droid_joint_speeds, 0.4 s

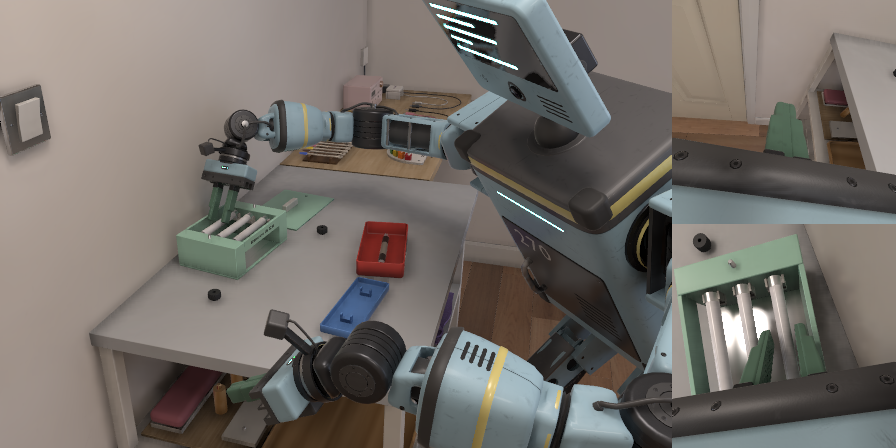R joints 99 74 -58 72 -74 73 -48, 578 -540 78, 40 37 -84, 67 -74 -1, 25. L joints 111 40 -76 87 -98 35 -3, 704 108 125, 58 -64 -51, -74 -67 0, 0. Torso joints 308. Base. Camera 847 779 683, -35 -83 -43, -92 39 0

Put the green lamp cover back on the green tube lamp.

[0.10, 0.18, 0.05, 0.45, -0.27, -0.10, 0.87, 0.78, 0.00, 0.00, 0.00, 0.00, 0.00, 0.00, 0.00, 1.00, 0.000, 0.000, 0.000, 0.000]
